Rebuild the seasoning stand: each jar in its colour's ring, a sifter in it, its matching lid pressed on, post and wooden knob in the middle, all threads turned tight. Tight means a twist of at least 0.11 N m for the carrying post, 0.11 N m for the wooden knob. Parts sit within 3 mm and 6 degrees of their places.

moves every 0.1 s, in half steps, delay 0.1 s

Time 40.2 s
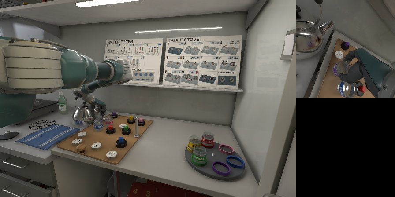C516 R421592475500600500555500583042t515517624i524575626m506574625r490540562l479539556e472515409

R511398485500514500500r500500497l500500498e518440496
R522398471500522500500
R543414452500528500500i499491498r500501497l500500498
R560440434500530500500e553466472
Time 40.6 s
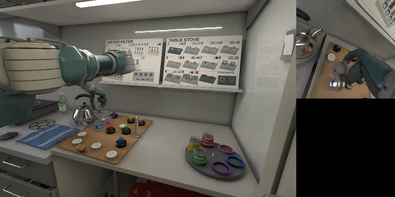C516 R425573471500600501564500577042t515517624i524574625m506574625r491540559l479539554e476505408

R574468423498532498500e564476464
R579488418498532498500r499501499l500501499e567490459
R578504416498532498500e565504458
R578508414500532500500e567504451
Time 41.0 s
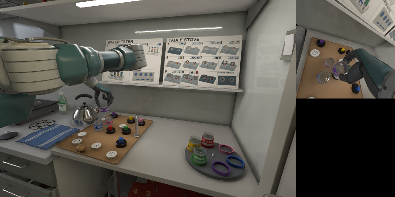C516 R439567456500600500579500561042t515517624i524574625m506574625r490541557l479540552e488500401

R578512412500532500500r500502499l500501499e565506448
R578510414498532498500e564506444
R578510414498532498500e561508440
R578510416498532498500e562508434
